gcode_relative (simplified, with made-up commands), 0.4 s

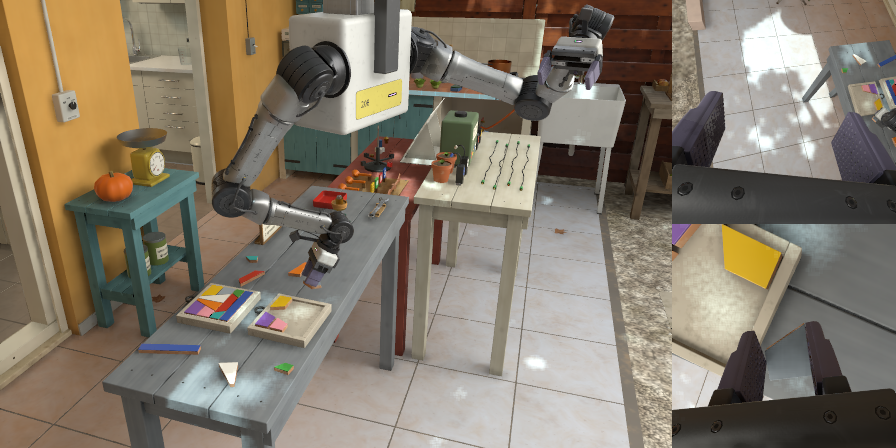R -50 -136 942, -31 -39 -87, -78 62 0, 37. L 517 105 1542, 1 -82 -57, -100 0 -1, 94. Base. Camera 946 -1262 1801, -57 71 -42, 78 62 -1

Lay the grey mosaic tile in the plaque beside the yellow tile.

T1 G91 G1 X6.6 Y-47.8 Z0.1 A0.0 B-0.1 C35.4 S27.3
